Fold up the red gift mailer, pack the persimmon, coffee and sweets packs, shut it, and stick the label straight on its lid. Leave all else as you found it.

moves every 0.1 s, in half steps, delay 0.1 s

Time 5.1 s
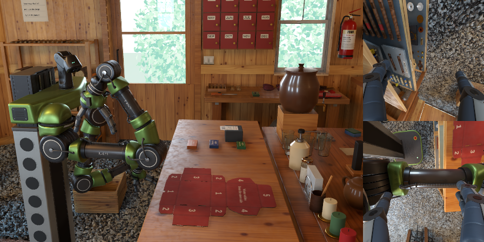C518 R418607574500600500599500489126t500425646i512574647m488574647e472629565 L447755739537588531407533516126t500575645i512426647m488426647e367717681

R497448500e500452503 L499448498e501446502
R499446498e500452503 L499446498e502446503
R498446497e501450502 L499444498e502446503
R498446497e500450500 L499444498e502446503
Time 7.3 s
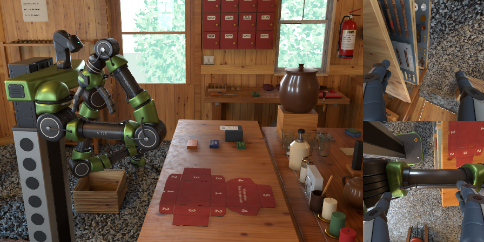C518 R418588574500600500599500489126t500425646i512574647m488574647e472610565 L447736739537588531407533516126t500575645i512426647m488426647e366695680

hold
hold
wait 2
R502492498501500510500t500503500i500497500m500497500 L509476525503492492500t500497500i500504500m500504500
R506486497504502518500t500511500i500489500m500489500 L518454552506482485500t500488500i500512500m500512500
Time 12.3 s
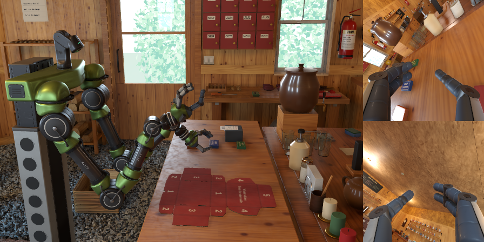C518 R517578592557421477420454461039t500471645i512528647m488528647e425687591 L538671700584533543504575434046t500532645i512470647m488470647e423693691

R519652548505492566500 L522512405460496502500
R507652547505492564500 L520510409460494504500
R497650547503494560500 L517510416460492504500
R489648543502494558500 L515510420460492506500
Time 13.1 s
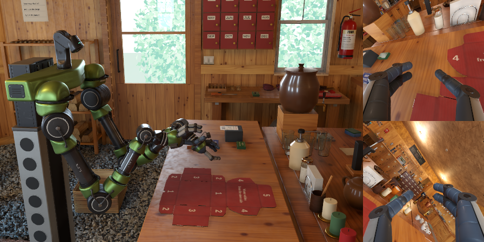C518 R520628608596477481471416454039t500471645i512528647m488528647e410693593 L545675672579553531509540409046t500532645i512470647m488470647e431690685

R451626534497500549500 L512502440461486510500
R447620530495500549500 L512500446463488510500
R443616526495500547500 L508498461473490509500
R438612525493502545500
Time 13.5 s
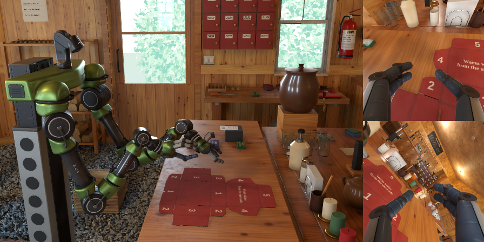C518 R513650614598504482495411455039t500471645i512528647m488528647e403695593 L547676662573564524515520403046t500532645i512470647m488470647e435687682

R434608523491502543500
R434598521490502541500
R451568513493502529500
R470538505
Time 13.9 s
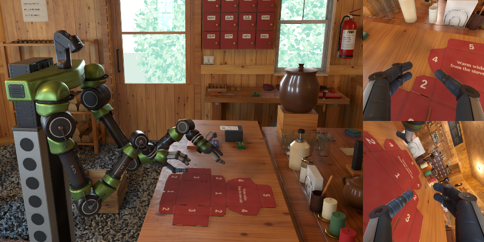C518 R503668618594527480517410459039t500471645i512528647m488528647e397697593 L548676659571567521517514402046t500532645i512470647m488470647e437686682

hold
R496502498500500502500
hold
hold
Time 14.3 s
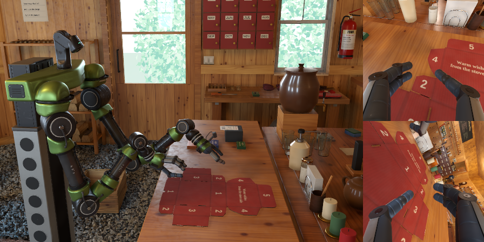C518 R499673619592533479523411461039t500471645i512528647m488528647e396697593 L548676659571567521516514402046t500532645i512470647m488470647e437686682

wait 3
R498498496
L496498498
hold
hold
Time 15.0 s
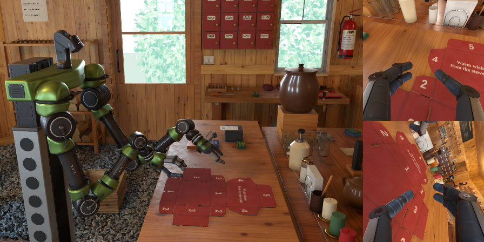C518 R500673619592533479523411461039t500471645i512528647m488528647e396697593 L548676659571567521516514402046t500532645i512470647m488470647e437686682

L498498498
hold
R498496498 L498496498
R498488498e502488502 L498486498e502488500
R498476500e502474500 L498474498e502474500
R498460500e502458500 L498458498e500458500
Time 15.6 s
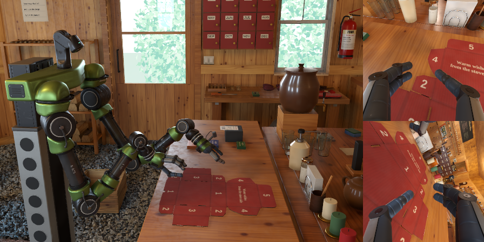C518 R500672619592534479523411461039t500471645i512528647m488528647e396697593 L548675659571567521516514402046t500532645i512470647m488470647e437686682

R496446498e504448502 L498446498e502448500
R496434498e511442505 L498434498e506442499
R498432498e511442505 L498432498e508440499
R498436498e508442503 L498436498e506442499
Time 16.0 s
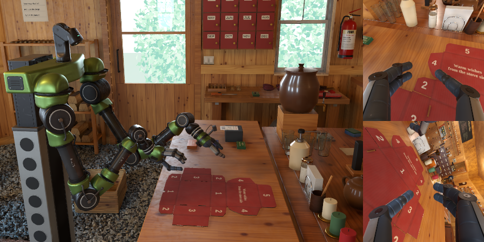C518 R499663619592533479523411461039t500471645i512528647m488528647e396689593 L548666659571567521516514402046t500532645i512470647m488470647e437679682

R498442498e506444501 L498440498e504442500
R498444498e504444502 L498442498e502444500
R498446498e502444500 L498444498e500444500
R498446498e502444500 L498444498e500444500
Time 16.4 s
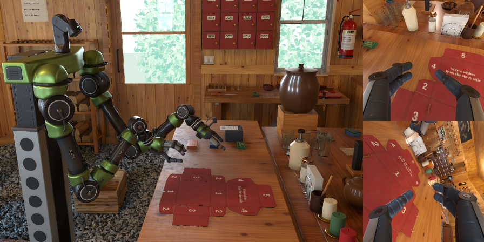C518 R499654619592533479523411461039t500471645i512528647m488528647e397680593 L548657659571567521516514402046t500532645i512470647m488470647e438670681

R498446498e502444500 L498444498e500444500
R498444498e502444500 L498444498e502444500
R498444498e502444500 L498444498e500444500
R498444498e504444500 L498444498e502444500
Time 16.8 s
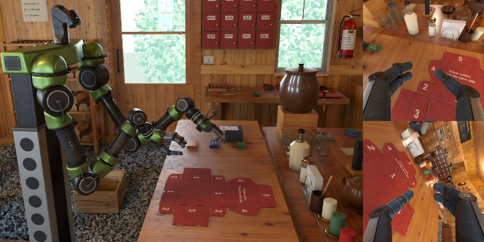C518 R500645619592534479523411461039t500471645i512528647m488528647e397671593 L548648659571567521516514402046t500532645i512470647m488470647e438661681

R498444498e504444502 L498444498e502444500
R498444498e504444502 L498444498e502444500
R498444498e502444500 L498444498e502444500
R498448498e500444498 L498448498e498444500
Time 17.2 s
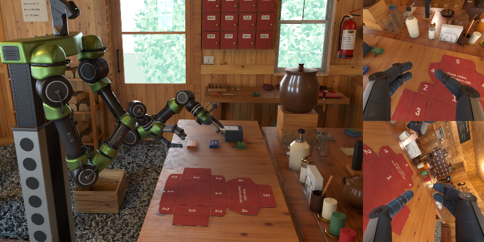C518 R500636619592534479523411461039t500471645i512528647m488528647e397662593 L548639659571567521516514402046t500532645i512470647m488470647e438652681

R496458498e493446495 L496456498e494448503
R496470498e496460496 L496470498e496462502
hold
L498492498
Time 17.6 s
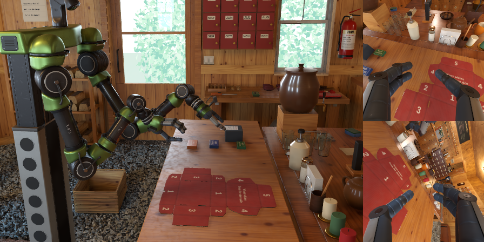C518 R499629619592534479523411461039t500471645i512528647m488528647e396654593 L548632659571567521516514402046t500532645i512470647m488470647e437643682

hold
hold
R498498496
hold
R496502498 L496500496
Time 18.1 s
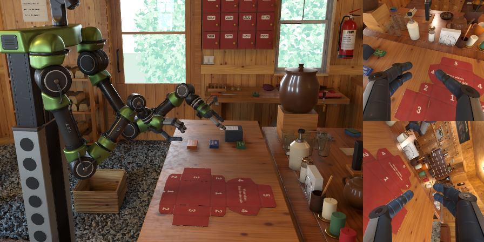C518 R499629619592533479523411461039t500471645i512528647m488528647e396653593 L548632659571567521516514402046t500532645i512470647m488470647e437642682

R486530500499498508500 L487532487500502504500
R474570499496496517500 L471572475501504510500
R462602498493494525500 L458608464502506516500
R454618499491494529500 L453622461502506518500
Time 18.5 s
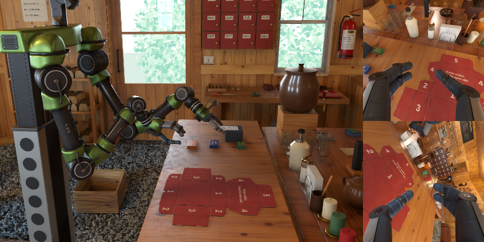C518 R497635619590538480528412462039t500471645i512528647m488528647e394653592 L546639658569569521515514402046t500532645i512470647m488470647e435644682

R452622499491494531500 L451628459502506520500
R452624501491494531500 L451628459502506518500
R454624501491494531500 L451630459502506520500
R454626499491494531500 L451630461502506520500
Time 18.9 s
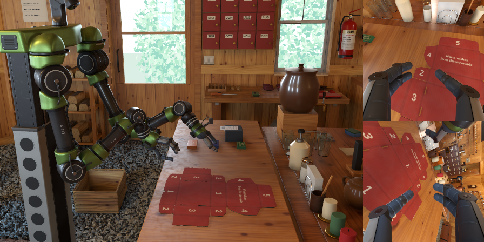C518 R490656619583551480544416468039t500471645i512528647m488528647e386655587 L538659651562576519510517402046t500532645i512470647m488470647e426647682

R452626499491494531500 L451630459502506520500
R454624499491494531500 L451630459502506520500
R454624499491494531500 L451630459502506520500
R456622501491494529500 L451628461502506518500
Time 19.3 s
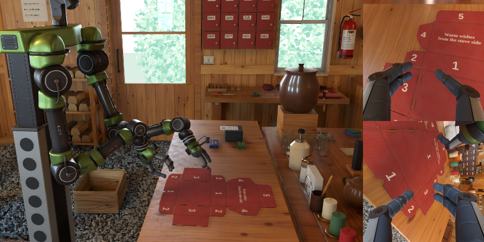C518 R483676619574564480559424474039t500471645i512528647m488528647e381655584 L530681645554582519505519402046t500532645i512470647m488470647e421650682

R464594500492496523500 L463602472502504514500
L474570485
L487542495
L492530499
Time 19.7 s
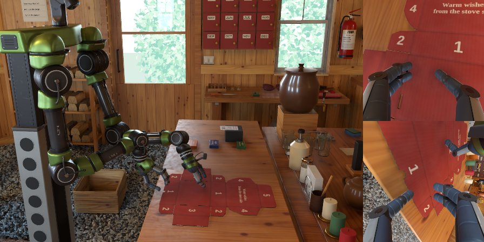C518 R477691619567571478568430478039t500471645i512528647m488528647e379655583 L525697641548586519501520402046t500532645i512470647m488470647e418650682

L494526501
L492530505
L493530507
Lt500504502
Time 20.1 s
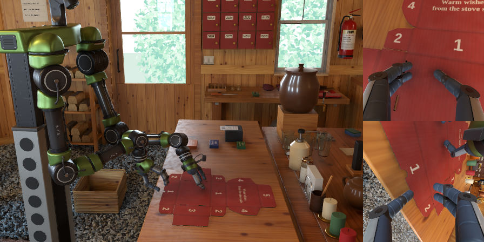C518 R477691620566572479568430478039t500471645i512528647m488528647e379655583 L525699640550585517502518402043t500529644i512470647m488470647e417650682

hold
Lt500506503
hold
Lt500507503
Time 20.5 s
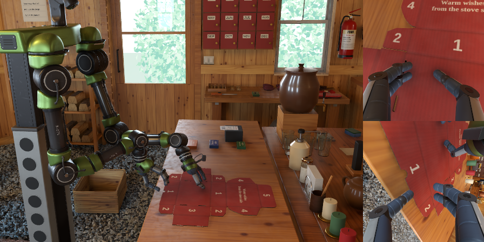C518 R477691619566572479568430478039t500471645i512528647m488528647e379655584 L525699640550585516502517401042t500529644i512470647m488470647e417651682

Lt500508503
L493528507507500505500
R502502500 Lt500509503
hold
Lt500510503
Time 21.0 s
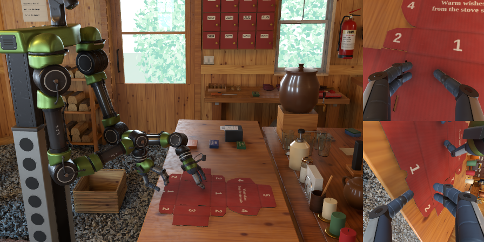C518 R477691620566572479568430478039t500471645i512528647m488528647e380655584 L525699640550585515501517401043t500529645i512470647m488470647e417651682

hold
Lt500511502
hold
Lt500512502
R502506498
R502522496 Lt500512502
R503534494 Lt500513502
R506532495 L494530505
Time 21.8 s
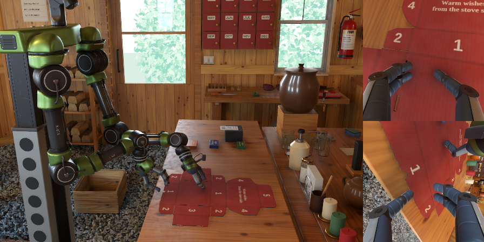C518 R477692620566572479568430478039t500471645i512528647m488528647e380655584 L525699640550585515501517401044t500530645i512470647m488470647e417651682

R510522497 Lt500513502
R516512496 Lt500514502
R518506496
R520502496
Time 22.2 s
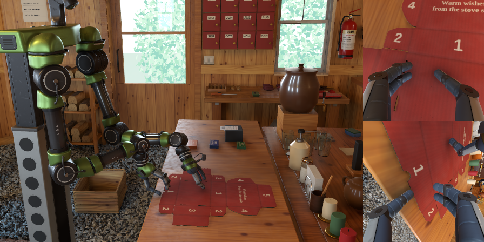C518 R479696619566572479568430478039t500471645i512528647m488528647e380655584 L525699640550585515501517401044t500530645i512470647m488470647e417651682

R516502496 Lt500515502
hold
Rt500501501
hold
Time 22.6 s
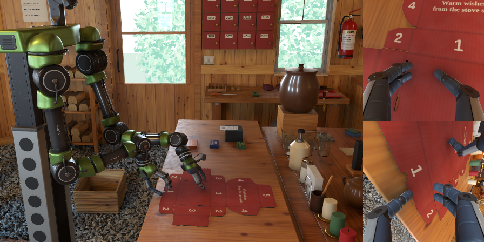C518 R480696619566572479569431478041t500470645i512528647m488528647e381655585 L525699641550585515502517401045t500531645i512470647m488470647e417651682

Lt500515502
Rt500502501
hold
R514500496 Lt500516502
R516496496t500503500
R518490496
